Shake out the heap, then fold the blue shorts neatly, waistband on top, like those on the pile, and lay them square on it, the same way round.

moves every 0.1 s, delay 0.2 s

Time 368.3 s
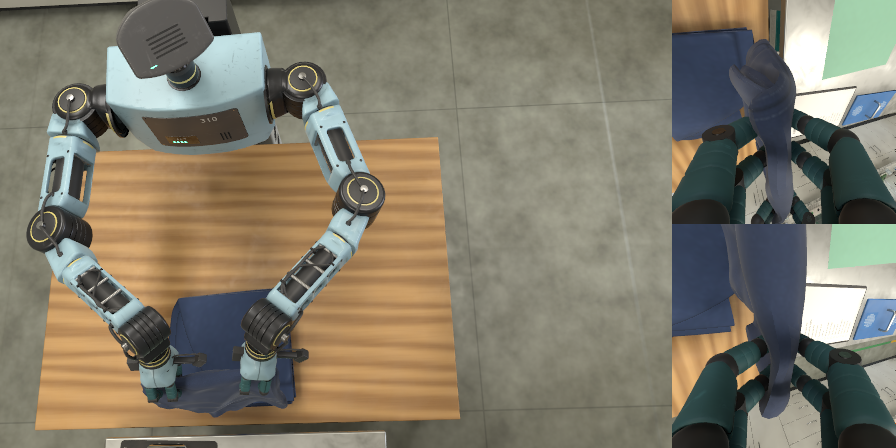C573 R399828264494592462506463408003t519490632i519509632m481508632r481489633e349797337 L441828267475589462506462408003t518507631i519487633m481489633r481508631e495798350

R499503500499500500500 L500503500499500500500
R499506497498500500500 L500506497498500500500
R499512494496500500500 L500512494496500500500
R500516492495500499500 L500516492495500500500
R499520493494500499500 L500519492493500500500
R499521494493500499500 L501521494493499499500
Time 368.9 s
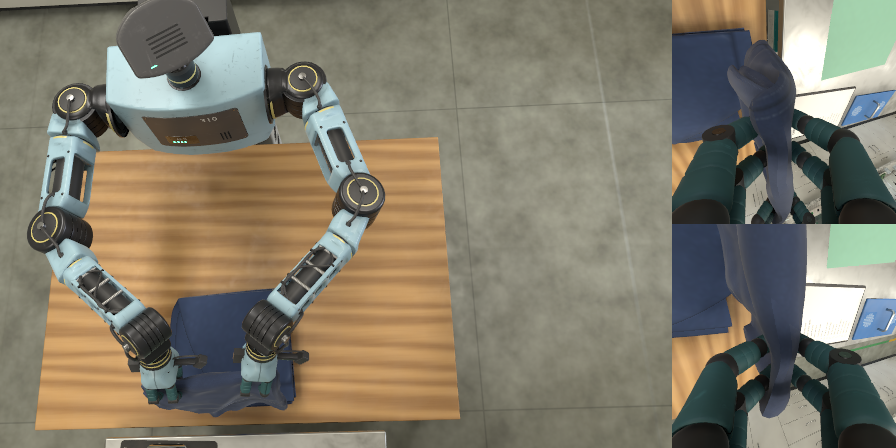C573 R399829263494592461506461408003t519490632i519509632m481508632r481489633e349798337 L441829266475589461506461408003t518507631i519487633m481489633r481508631e495799350

R499522496492500499500 L500521496493499499500
R500522498493500499500 L500522499493500499500
R499523501494500499500 L500522501494500500500
R499523502495500499500 L500523503495500500500
R499523504496499500500 L499523504496500500500
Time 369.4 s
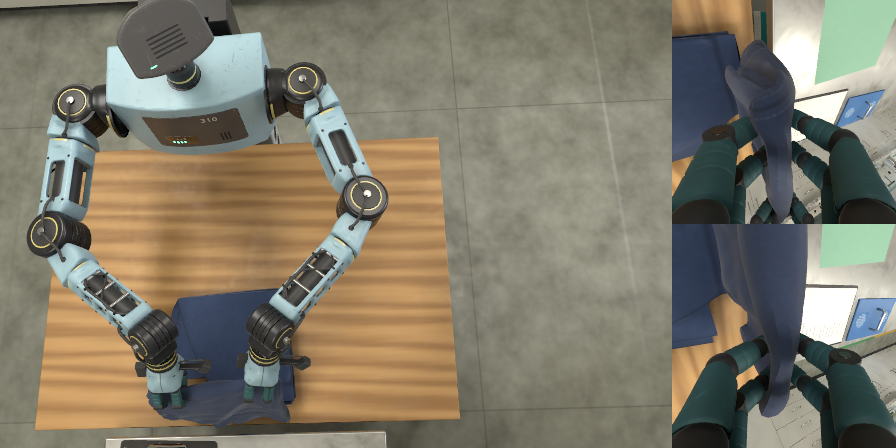C573 R399839259494587452506452412003t519490632i519509632m481508632r481489633e346804337 L441839262476585452506452412003t518507631i519487633m481489633r481508631e497805351

R498523506496500500500 L499523506496500500500
R499521510496500500500 L499521510496500500500
R498519514496500499500 L498518514496500500500
R498514519e485507503 L498513519496500500500
R497510522497499500500 L497509522
